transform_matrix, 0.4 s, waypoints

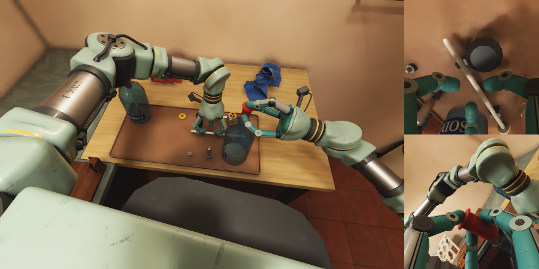R 443 -21 1084, 8 99 9, 1 9 -100, 24, tips 0 -19 146, 18 11 145, -17 10 146. L 506 90 859, -17 -2 -99, 98 12 -17, 36, tips 0 26 132, 22 -13 133, -22 -13 132. Base. Head 14 57. Camera 95 16 1476, 52 13 -84, 25 -97 0
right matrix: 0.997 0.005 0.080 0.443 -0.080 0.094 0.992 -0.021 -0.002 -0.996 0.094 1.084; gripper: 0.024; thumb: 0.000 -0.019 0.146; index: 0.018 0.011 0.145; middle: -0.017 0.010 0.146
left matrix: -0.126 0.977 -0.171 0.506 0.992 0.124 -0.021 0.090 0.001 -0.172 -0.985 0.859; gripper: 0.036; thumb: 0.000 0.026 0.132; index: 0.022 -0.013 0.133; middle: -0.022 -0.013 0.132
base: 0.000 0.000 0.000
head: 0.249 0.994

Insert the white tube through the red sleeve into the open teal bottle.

right matrix: 0.997 0.018 0.077 0.442 -0.079 0.285 0.955 -0.027 -0.005 -0.958 0.285 1.073; gripper: 0.009; thumb: 0.000 -0.014 0.143; index: 0.002 0.007 0.138; middle: -0.002 0.006 0.139
left matrix: -0.126 0.977 -0.171 0.506 0.992 0.124 -0.020 0.090 0.001 -0.172 -0.985 0.859; thumb: 0.000 0.026 0.133; middle: -0.022 -0.012 0.132
